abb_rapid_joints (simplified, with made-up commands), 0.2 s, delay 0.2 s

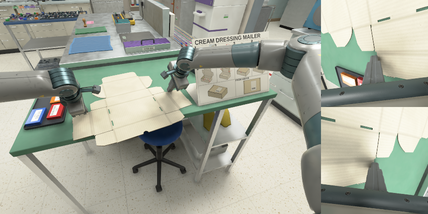R joints 100 45 -110 95 -109 56 -36, 774 -286 19, 52 4 -86, 85 7 52, 0. L joints 100 29 -109 100 -116 68 -5, 738 136 17, 52 4 -86, -85 -7 -52, 0. Torso joints 603. Base. Camera 136 -27 487, 72 -23 -65, -31 -95 0
T_ROB_R: MoveAbsJ [100.5,44.6,-110.3,94.8,-109.3,55.8,-35.9], v10, fine, tool0;
T_ROB_R: g_MoveTo 0.0;
T_ROB_L: MoveAbsJ [100.3,28.8,-109.3,100.5,-116.0,68.4,-5.2], v10, fine, tool0;
T_ROB_L: g_MoveTo 0.0;
Set_torso [603.3];
Set_base [0.0,0.0,0.0];

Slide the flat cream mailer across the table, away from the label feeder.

T_ROB_R: MoveAbsJ [102.1,48.2,-111.7,107.3,-114.7,61.9,-21.8], v300, fine, tool0;
T_ROB_R: g_MoveTo 0.3;
T_ROB_L: MoveAbsJ [100.5,31.6,-109.6,105.4,-116.3,67.1,-8.1], v100, fine, tool0;
T_ROB_L: g_MoveTo 0.3;
Set_base [-0.1,0.0,0.0];
